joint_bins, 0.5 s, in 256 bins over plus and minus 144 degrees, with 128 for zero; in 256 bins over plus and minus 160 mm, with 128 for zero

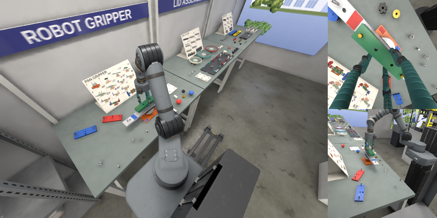R joints 44 -23 30 103 -14 54 -127, 519 -239 139, 1 0 -100, -100 -4 -1, 62. Torso joints 813. Base. Camera -7 113 793, 44 -47 -77, -73 -69 0

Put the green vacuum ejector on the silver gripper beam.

128 128 131 129 129 123 129 103 128 128 128 128
